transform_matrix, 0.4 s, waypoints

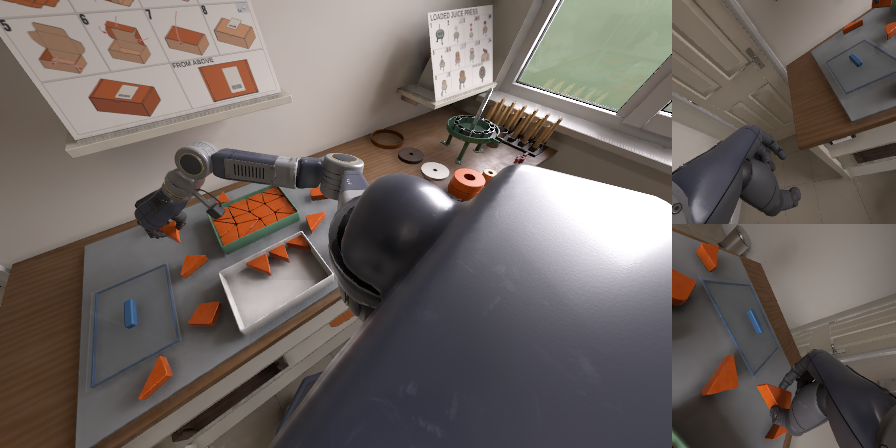R 616 -175 124, 44 -3 -90, 25 96 9, 14, tips 15 25 124, 15 63 125, 7 45 63, -10 43 56, -22 42 51. L 383 380 170, 0 0 -100, -98 17 0, 28, tips 15 -17 124, 15 -76 125, 6 -43 74, -10 -40 66, -21 -39 59. Base. Head -61 50. Camera 71 -66 577, 31 -57 -77, -88 -48 0
right matrix: -0.864 0.246 0.438 0.616 0.261 0.965 -0.027 -0.175 -0.430 0.092 -0.898 0.124; gripper: 0.014; thumb: 0.015 0.025 0.124; index: 0.015 0.063 0.125; middle: 0.007 0.045 0.063; ring: -0.010 0.043 0.056; little: -0.022 0.042 0.051
left matrix: -0.174 -0.985 0.001 0.383 -0.985 0.174 -0.001 0.380 0.001 -0.002 -1.000 0.170; gripper: 0.028; thumb: 0.015 -0.017 0.124; index: 0.015 -0.076 0.125; middle: 0.006 -0.043 0.074; ring: -0.010 -0.040 0.066; little: -0.021 -0.039 0.059
base: 0.000 0.000 0.000
head: -1.072 0.872

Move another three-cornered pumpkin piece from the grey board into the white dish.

right matrix: -0.864 0.246 0.439 0.616 0.261 0.965 -0.026 -0.176 -0.430 0.093 -0.898 0.124; gripper: 0.000; thumb: 0.016 0.037 0.121; index: 0.017 0.051 0.122; ring: -0.010 0.042 0.056; little: -0.021 0.041 0.052
left matrix: -0.173 -0.985 0.002 0.382 -0.985 0.173 0.000 0.379 0.000 -0.002 -1.000 0.171; middle: 0.006 -0.044 0.074
base: -0.056 -0.105 -0.089
